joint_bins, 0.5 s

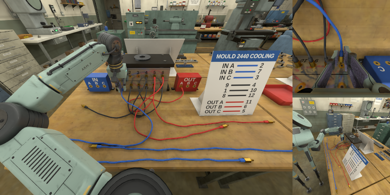R joints -55 105 68 102 -104 -99 -37, 725 0 70, 17 -4 -98, 25 97 0, 14. Torso joints 538. Base. Head -14 41. Camera 237 -21 405, 73 -19 -66, -25 -97 0

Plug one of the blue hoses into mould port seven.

129 128 129 126 128 128 127 1 128 128 128 128 128 128
